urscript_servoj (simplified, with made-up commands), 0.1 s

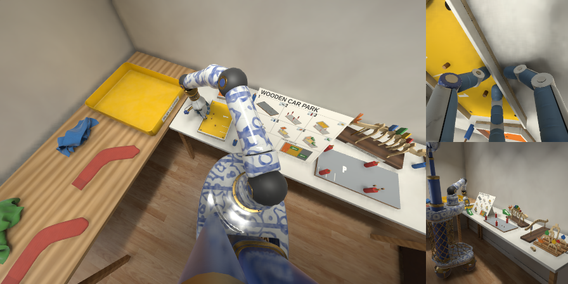R joints -18 70 31 68 -44 72 40, 516 243 21, -11 -33 -94, 94 26 -20, 24, tips 0 -19 147, 17 10 147, -18 10 147. Torso joints 524. Base. Camera -1 155 784, 40 3 -92, 7 -100 0
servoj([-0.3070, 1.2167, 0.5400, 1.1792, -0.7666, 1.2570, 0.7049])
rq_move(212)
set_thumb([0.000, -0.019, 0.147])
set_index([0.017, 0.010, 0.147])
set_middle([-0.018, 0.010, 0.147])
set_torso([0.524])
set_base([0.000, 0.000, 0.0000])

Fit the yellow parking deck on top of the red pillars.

servoj([-0.3077, 1.2186, 0.5395, 1.1777, -0.7665, 1.2578, 0.7044])
rq_move(230)
set_thumb([0.000, -0.013, 0.147])
set_index([0.012, 0.007, 0.147])
set_middle([-0.013, 0.007, 0.147])
set_base([0.000, 0.000, 0.0001])
